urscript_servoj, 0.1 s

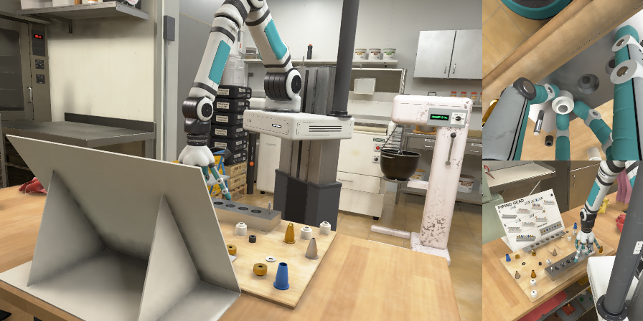R joints -21 36 121 1 23 -14, 464 161 60, 0 1 -100, 82 57 0, 26, tips 0 -21 146, 94 -30 144, 13 17 146, -12 17 146, -94 -30 144. Torso joints 821. Base. Camera 830 1071 361, -48 -85 -19, -87 48 6
servoj([-0.3724, 0.6307, 2.1122, 0.0180, 0.3966, -0.2516])
rq_move(213)
set_thumb([0.000, -0.021, 0.146])
set_index([0.094, -0.030, 0.144])
set_middle([0.013, 0.017, 0.146])
set_ring([-0.012, 0.017, 0.146])
set_little([-0.094, -0.030, 0.144])
set_torso([0.821])
set_base([0.000, 0.000, 0.0000])

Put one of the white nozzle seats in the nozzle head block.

servoj([-0.3714, 0.6086, 2.1148, 0.0170, 0.4160, -0.2515])
rq_move(205)
set_thumb([0.000, -0.024, 0.146])
set_index([0.098, -0.031, 0.142])
set_middle([0.015, 0.020, 0.146])
set_ring([-0.014, 0.020, 0.146])
set_little([-0.098, -0.031, 0.142])
